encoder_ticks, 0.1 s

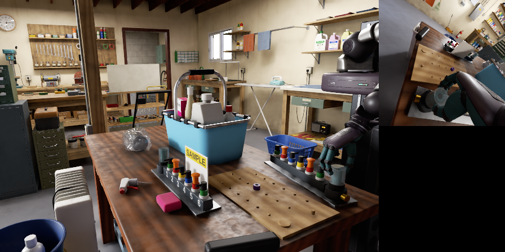R joints -76 72 -34 115 55 -5 36, 406 183 103, -1 0 -100, 89 -46 -1, 35, tips 17 20 124, 24 71 125, 6 69 125, -10 42 56, -22 42 51. Torso joints 846. Base. Camera 1166 651 435, -44 -87 -22, -89 45 -3
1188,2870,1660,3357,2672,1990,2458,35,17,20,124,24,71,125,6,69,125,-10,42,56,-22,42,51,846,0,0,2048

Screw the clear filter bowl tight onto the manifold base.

1014,3032,1454,3277,2711,2339,2746,20,16,36,122,23,65,124,6,64,123,-10,43,56,-21,42,51,845,0,0,2048
